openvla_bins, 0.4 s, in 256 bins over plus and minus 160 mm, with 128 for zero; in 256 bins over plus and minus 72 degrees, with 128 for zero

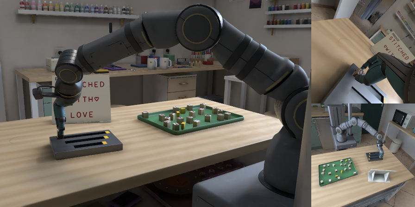R -263 75 842, -4 98 21, -42 -21 88, 7, tips 14 26 104, 14 53 105, 6 38 53. Base. Camera 307, 1 -97 -22

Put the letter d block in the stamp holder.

127 133 129 128 128 128 0 128 128 128 128 128 128 128 128 128 128 128 128
